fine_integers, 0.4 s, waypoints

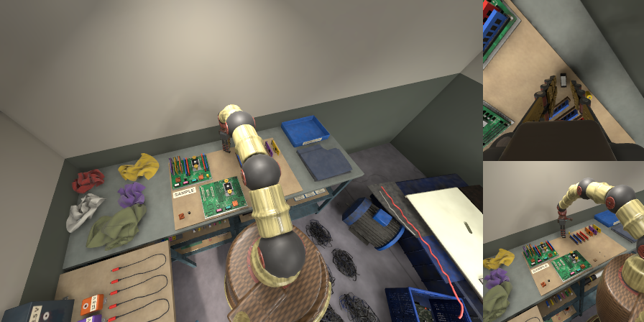R 745 -301 64, 0 0 -100, 50 -87 0, 31. Base. Camera 40 141 1045, 45 -37 -81, -63 -78 0
74474,-30132,6419,-30346,-8047,25,3085,0,0,0

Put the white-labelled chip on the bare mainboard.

74528,-30147,3700,-30338,-8182,17,3085,-5,0,0
